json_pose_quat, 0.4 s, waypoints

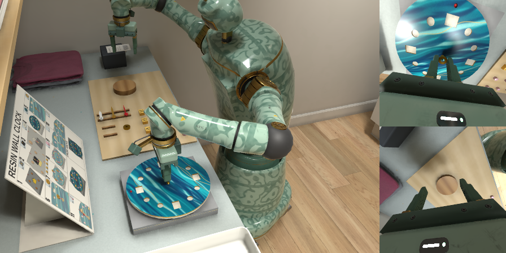R 502 -321 163, 1 0 -100, -92 40 -1, 80. L 510 389 92, -2 0 -100, 0 -100 0, 21. Base. Camera 676 1110 820, -25 -76 -60, -95 31 1
{"right": {"position": [0.502, -0.321, 0.163], "rotation": [0.005, -0.548, 0.836, -0.003], "gripper": 0.080}, "left": {"position": [0.510, 0.389, 0.092], "rotation": [0.001, 1.000, 0.001, -0.008], "gripper": 0.021}, "base": [0.000, 0.000, 0.000]}

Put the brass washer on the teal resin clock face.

{"left": {"position": [0.505, 0.388, 0.089], "gripper": 0.000}}
